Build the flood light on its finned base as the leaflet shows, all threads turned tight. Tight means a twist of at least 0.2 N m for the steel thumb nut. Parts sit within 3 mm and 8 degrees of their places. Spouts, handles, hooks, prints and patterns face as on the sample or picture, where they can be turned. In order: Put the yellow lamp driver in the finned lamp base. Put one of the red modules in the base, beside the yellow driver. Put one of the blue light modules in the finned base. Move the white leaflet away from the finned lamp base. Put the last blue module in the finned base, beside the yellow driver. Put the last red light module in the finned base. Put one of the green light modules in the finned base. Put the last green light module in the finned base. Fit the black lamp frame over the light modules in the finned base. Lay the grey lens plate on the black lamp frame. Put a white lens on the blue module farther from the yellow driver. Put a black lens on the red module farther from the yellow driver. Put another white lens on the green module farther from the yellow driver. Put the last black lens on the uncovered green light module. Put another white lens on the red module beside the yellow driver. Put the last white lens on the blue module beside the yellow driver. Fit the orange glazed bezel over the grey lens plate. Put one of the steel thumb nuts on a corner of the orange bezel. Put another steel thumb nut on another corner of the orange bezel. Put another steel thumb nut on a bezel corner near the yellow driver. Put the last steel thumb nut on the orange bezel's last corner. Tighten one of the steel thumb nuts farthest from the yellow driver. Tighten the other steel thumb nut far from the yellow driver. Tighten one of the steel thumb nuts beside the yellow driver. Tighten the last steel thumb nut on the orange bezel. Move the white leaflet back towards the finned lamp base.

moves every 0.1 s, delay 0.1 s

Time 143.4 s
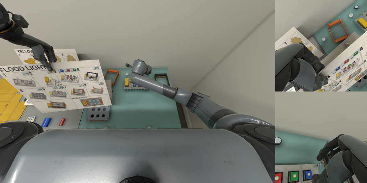C562 R515643364500600500561500579018t517522624i526571625m506543574r487541565e570599287 L403577321502586450503450414000t517463623i524448625m506450625r486458556e378514237 E500562

R559512503500532498500e505505492
R558515503501532498500m500500501e504504494
R555515502501531498500e502502496
R545511501501525498500
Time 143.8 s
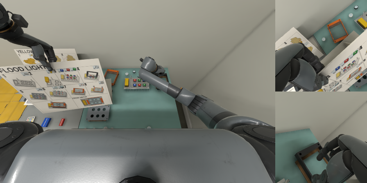C562 R539648365502600500591498542019t517522624i526571625m506543575r487540567e573601284 L402576321502586450503450414000t518463623i524449624m506450625r486458556e378514237 E500562

R531508501501517498500
R517505500501510499500
R505501500
hold
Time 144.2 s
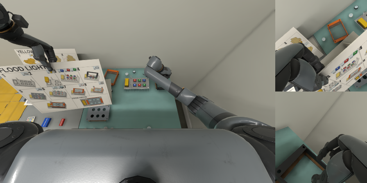C562 R551652365503600501598497520019t517522624i526571625m506543575r487540567e573602283 L402577321502586450503450414000t518463623i524449624m506450625r486458556e378514237 E500562

hold
hold
Rt500494501i501508500m500501503r500500501
Rt499476501i503527498m500511521r500499511
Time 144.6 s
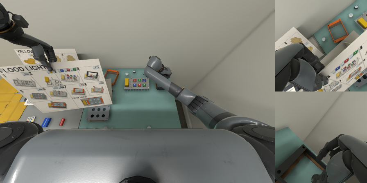C562 R551651366504600501598496520019t517522624i526571625m506543575r487540567e573602284 L402577321502586450503450414000t518463623i524449624m506450625r486458556e378514237 E500562

Rt500460496i505546490m500543539r499522539
Rt501452486i505544486m500574532r495565545
Rt501464484i504534484m500573513r493585526
Rt501478486i502517489
